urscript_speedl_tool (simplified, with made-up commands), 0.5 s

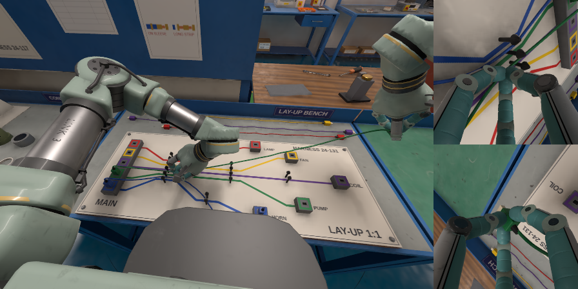R 472 299 313, 56 83 -6, -82 56 8, 9, tips 0 -7 144, 14 5 146, -14 5 146. L -137 472 299, -64 76 11, -77 -64 -5, 0, tips 0 6 147, 6 -3 147, -5 -3 147. Base. Camera 1340, 0 75 66, 100 0 0

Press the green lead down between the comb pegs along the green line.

right: speedl(in_tool([0.108, 0.021, 0.061, -0.08, -0.01, 0.00]), a=5)
right: rq_move(255)
right: set_thumb([0.000, 0.000, 0.000])
right: set_index([0.000, 0.000, 0.000])
right: set_middle([0.000, 0.000, 0.000])
left: speedl(in_tool([0.006, -0.019, 0.009, 0.01, 0.08, 0.20]), a=5)
left: rq_move(242)
left: set_thumb([0.000, 0.000, 0.000])
left: set_index([0.000, 0.000, 0.000])
left: set_middle([0.000, 0.000, 0.000])
set_base([0.000, 0.000, 0.000])
